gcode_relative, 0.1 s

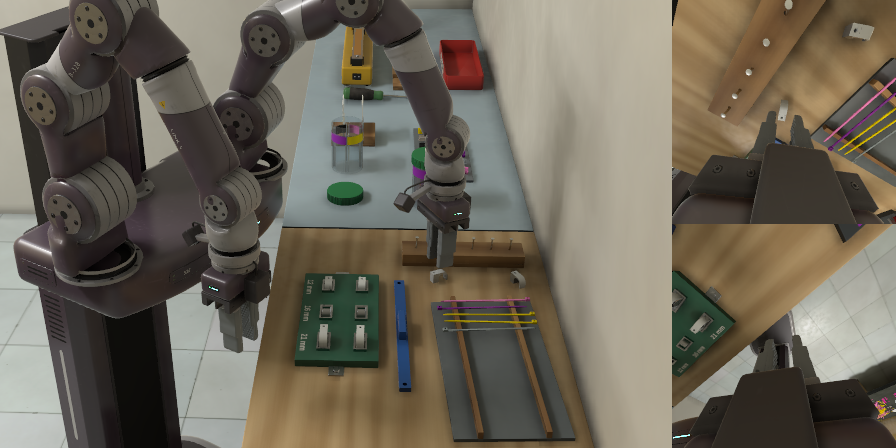R 307 -167 117, 0 0 -100, 0 -100 0, 24. L 400 277 52, 0 -1 -100, 84 -54 0, 24. Base. Camera 1016 -1020 920, -47 73 -49, 84 54 0

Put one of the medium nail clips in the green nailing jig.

T1 G91 G1 X-0.3 Y-0.1 Z0.1
